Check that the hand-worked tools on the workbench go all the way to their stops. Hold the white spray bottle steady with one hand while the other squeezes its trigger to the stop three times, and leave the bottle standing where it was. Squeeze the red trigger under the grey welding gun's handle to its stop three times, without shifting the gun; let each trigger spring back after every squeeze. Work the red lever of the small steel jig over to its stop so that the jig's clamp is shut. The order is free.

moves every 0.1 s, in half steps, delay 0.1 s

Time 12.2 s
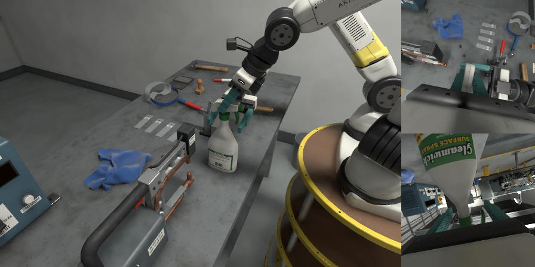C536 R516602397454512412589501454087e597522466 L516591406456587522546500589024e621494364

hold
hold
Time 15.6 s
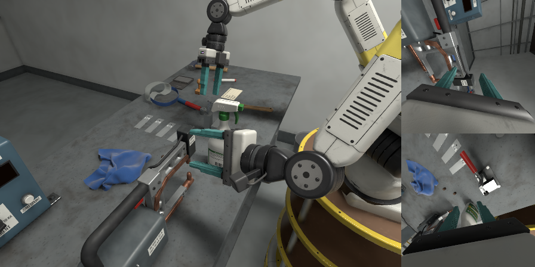C536 R506600445486594469574531560050e599514450 L493590356425528560503411546065e593501339

R477518538529482508500 L470528443527486503500
R476518540528482510500 L469528441528486501500
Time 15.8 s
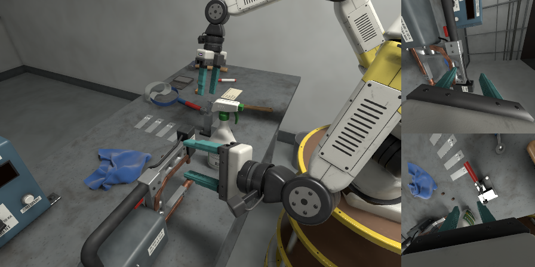C536 R504601448485596477570527566050e598514448 L491592351423523559502408539065e585504334

R476518540530482511500 L469530441528486501500
R478520541531482509500 L469530441527486503500
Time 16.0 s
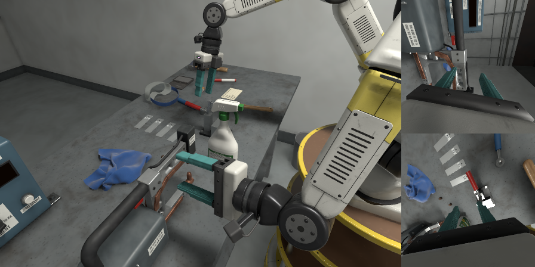C536 R500604454482598489563520575050e596515447 L486596343419515557500403526065e577509330

R476520540531484509500 L469528441525486502500
R477518538528484510500 L471526446523486501500
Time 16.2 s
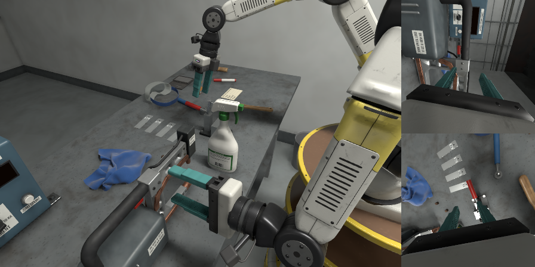C536 R497607458480598499556513582050e595516445 L482600336416509554500401516065e570515325

R482514531522486510500 L479520458519488502500
R489508521517490507500 L488514473514492502500
